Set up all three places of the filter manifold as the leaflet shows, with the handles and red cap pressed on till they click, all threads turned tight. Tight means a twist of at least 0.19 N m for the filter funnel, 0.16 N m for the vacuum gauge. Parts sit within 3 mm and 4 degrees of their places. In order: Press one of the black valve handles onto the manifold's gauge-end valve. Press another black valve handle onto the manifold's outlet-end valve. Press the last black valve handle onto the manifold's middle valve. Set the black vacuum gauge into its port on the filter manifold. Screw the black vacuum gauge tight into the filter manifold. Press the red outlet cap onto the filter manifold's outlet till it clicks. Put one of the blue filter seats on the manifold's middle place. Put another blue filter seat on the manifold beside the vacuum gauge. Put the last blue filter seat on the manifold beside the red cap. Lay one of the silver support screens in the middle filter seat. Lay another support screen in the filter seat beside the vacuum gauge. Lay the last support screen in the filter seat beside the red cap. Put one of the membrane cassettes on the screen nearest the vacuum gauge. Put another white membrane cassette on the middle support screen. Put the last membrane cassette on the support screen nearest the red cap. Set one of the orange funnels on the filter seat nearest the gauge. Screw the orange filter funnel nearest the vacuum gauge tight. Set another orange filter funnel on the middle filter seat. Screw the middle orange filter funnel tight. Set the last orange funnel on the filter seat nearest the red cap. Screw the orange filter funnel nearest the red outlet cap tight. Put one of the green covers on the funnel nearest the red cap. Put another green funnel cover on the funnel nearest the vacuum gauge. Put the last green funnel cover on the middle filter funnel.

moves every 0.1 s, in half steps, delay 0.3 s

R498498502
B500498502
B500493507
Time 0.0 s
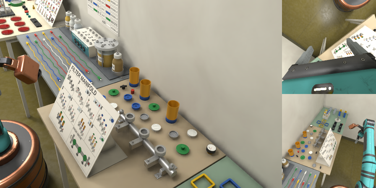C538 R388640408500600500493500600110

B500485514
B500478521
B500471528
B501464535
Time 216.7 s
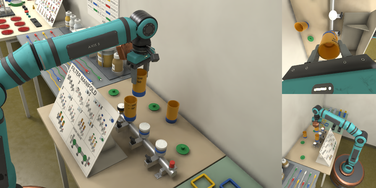C538 R508654464500600500445500416057

R515578448498440499500
R506560473498464498500
R502534490
R498514496
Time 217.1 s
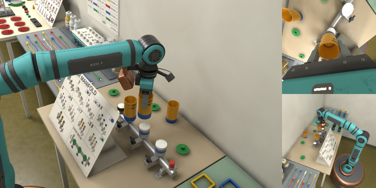C538 R513668450500600500492500400057

R498502498500498500500
hold
hold
hold
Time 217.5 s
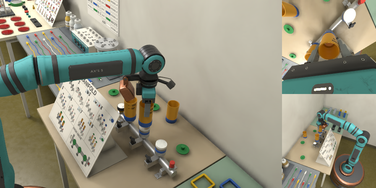C538 R513674448500600500503500400057

hold
R498504500
R498510500
R498518500
R498520498
R498518498
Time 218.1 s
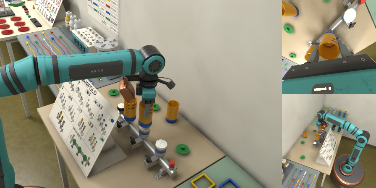C538 R514675448500600500503500400057

R498516498
R498518500
R496522500
R496524498
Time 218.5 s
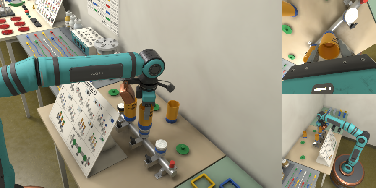C538 R514679448500600500503500400057

R496526498
R498526498
R498524498
R498516498
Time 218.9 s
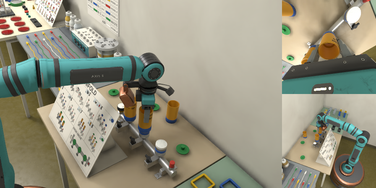C538 R513684448500600500503500400057

hold
R498500500
hold
hold
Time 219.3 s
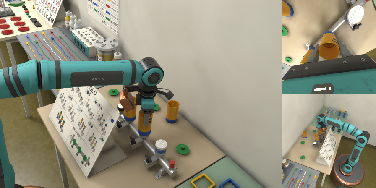C538 R514687448500600500503500400057

R498500500500544500500
R498500500500588500500
R498500500500624500500
R498500500500634500500
R498500501500638500500
R498500501500638500500
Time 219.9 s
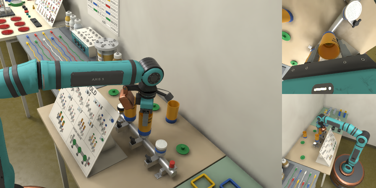C538 R514687448500600500483500401057

R499500501500638500500
R500500500498638499500
R500500500498638499500
R500500500500638500500
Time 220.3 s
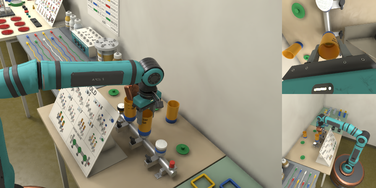C538 R513687448500600500413500451057

R500500500500638498500
R500500500500638498500
R500500500499638498500
R500500500499638498500
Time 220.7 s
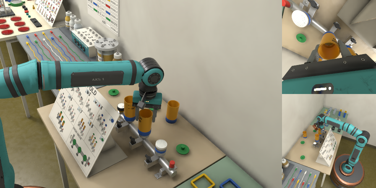C538 R513687448500600500402500519057

R500500500499638499500
R500500500498638499500
R500500500498638499500
R500498498498638500500
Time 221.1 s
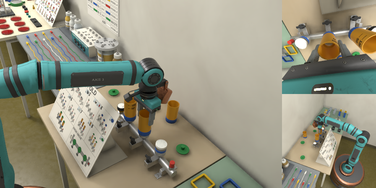C538 R513687448500600500446500584057

R500498498498638500500
R500498498498638500500
R499498498498638501500
R499498498498638501500
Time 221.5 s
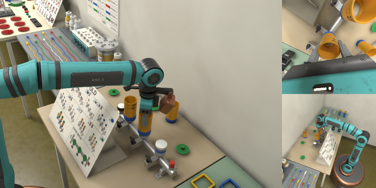C538 R513687448500600500533500594057

R499498499499638501500
R498498499499638502500
R498498499499638502500
R498498500500638502500
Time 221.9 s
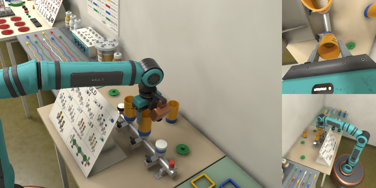C538 R514687448500600501586500551057

R498498498500638502500
R498498499501638502500
R497498499501618502500
R497498500501576502500
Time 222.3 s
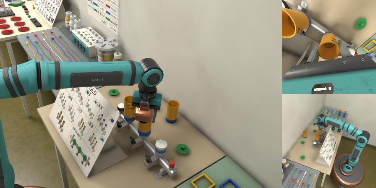C538 R514687448501600500593500464057

R497498500500534500511
hold
hold
hold
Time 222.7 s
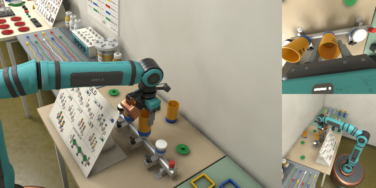C538 R514688448501600500557500418057

R497496498502480501500
R497496498502438501500
R498496499500398500500
R498498499500374500500
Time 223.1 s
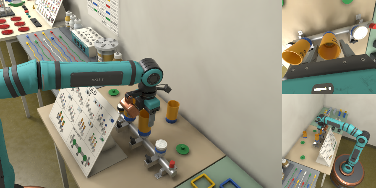C538 R514688448501600500554500416068

R499498498500366500500
R498498497500362500500
R497496499500362500500
R498496498500362500500
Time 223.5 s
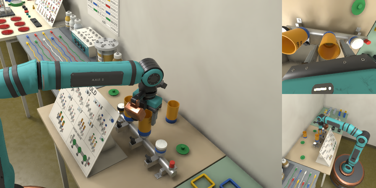C538 R514688448500600500586500450068

R498496500500364500500
R499498498501364498500
R496498498501364498500
R497498497501362498500
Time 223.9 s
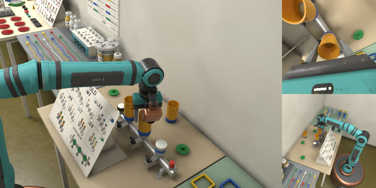C538 R514687448499600500593501537068

R497498500500362500500
R499498498500362500500
R498496499500364500500
R498496498502364500500
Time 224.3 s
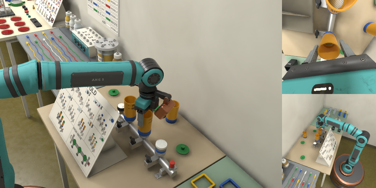C538 R513688448500600500547500589068

R496496498502364500500
R499498497500362500500
R498498499500362500500
R499498499500362500500
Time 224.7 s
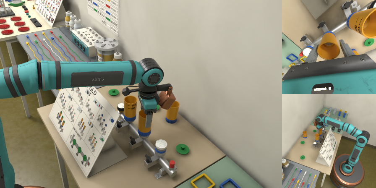C538 R514688448500600500468500595068

R497496500500364500500
R497496497500364500500
R498496499500364500500
R498498498500362502500
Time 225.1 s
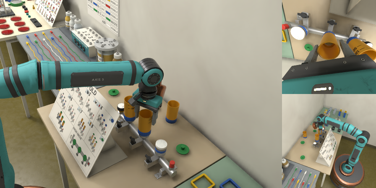C538 R514688448500600500409500542068

R498498498500362502500
R498498499500362500500
R498498499500364500500
R499496499500364500500
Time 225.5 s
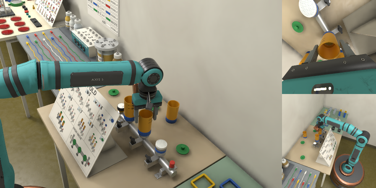C538 R513687448500600500407500464068

R497496499500366500500
R497498499500398500500
hold
R498498498500478500500
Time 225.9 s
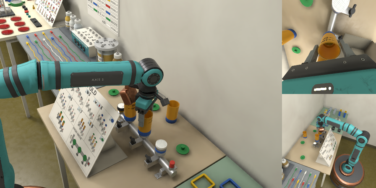C538 R514688448500600500471500404068

hold
hold
hold
R498496498500502500485
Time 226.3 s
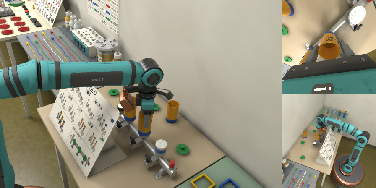C538 R514688448500600500506500400068

hold
hold
R498498500500500500500
R498498500500516500500
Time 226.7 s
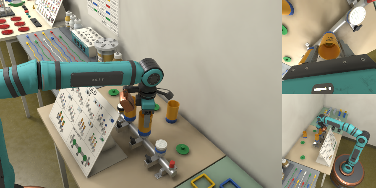C538 R514688448500600500506500400057

R498498500500558500500
R498498500500600500500
R498498500500626500500
R498498498500634500500
R497498499500638500500
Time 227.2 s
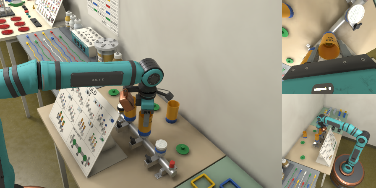C538 R514688448500600500495500400057

R497498499500638500500
R497498500500638500500
R497498501500638500500
R498498499500638500500
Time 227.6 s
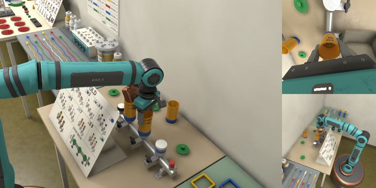C538 R514688448500600500428500430057

R498498500500638500500
R498498500500638500500
R498498500500638500500
R498498501500638500500
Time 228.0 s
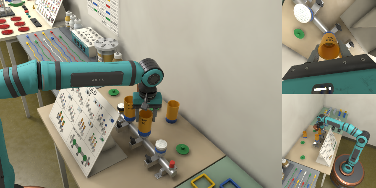C538 R514688448500600500400500504057

R497498500500638500500
R497498500500638500500
R498498499500638500500
R498498499500638500500
